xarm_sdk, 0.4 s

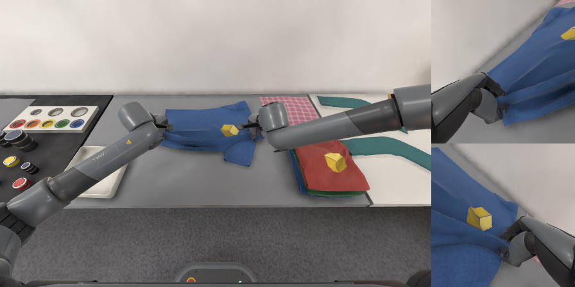R 599 -146 803, 0 -2 -100, 100 1 0, 0, tips 18 43 121, 25 59 124, 6 58 125, -13 53 121. L 596 206 804, 0 0 -100, -100 0 0, 0, tips 17 -44 120, 25 -60 124, 6 -57 123, -13 -54 121. Base. Head 0 50. Camera 128 0 1319, 64 0 -77, 0 -100 0
right.set_servo_cartesian([599.4, -146.0, 803.5, -179.9, 0.9, 90.4])
right.set_gripper_position(0)
right.move_thumb(18.0, 42.9, 121.0)
right.move_index(24.6, 58.8, 124.4)
right.move_middle(5.6, 58.3, 124.6)
right.move_ring(-13.1, 53.4, 121.3)
left.set_servo_cartesian([595.8, 205.8, 804.4, -179.9, -0.2, -90.0])
left.set_gripper_position(0)
left.move_thumb(17.5, -43.9, 120.1)
left.move_index(24.7, -60.0, 124.4)
left.move_middle(5.6, -57.2, 123.2)
left.move_ring(-13.2, -54.2, 121.0)
base.move(0.0, 0.0, 0.0)
head.move(0.0, 50.0)

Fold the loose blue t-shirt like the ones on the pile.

right.set_servo_cartesian([601.4, -147.5, 854.6, -179.4, 0.9, 90.0])
right.move_thumb(21.2, 69.3, 106.8)
right.move_index(22.6, 39.3, 116.0)
right.move_middle(5.6, 48.1, 120.1)
right.move_ring(-13.2, 52.9, 121.3)
left.set_servo_cartesian([602.8, 206.9, 857.5, -180.4, 0.3, -90.0])
left.move_thumb(21.6, -67.8, 107.1)
left.move_index(22.7, -40.0, 116.1)
left.move_middle(5.6, -49.0, 119.9)
left.move_ring(-13.3, -54.5, 121.0)
head.move(0.0, 49.9)
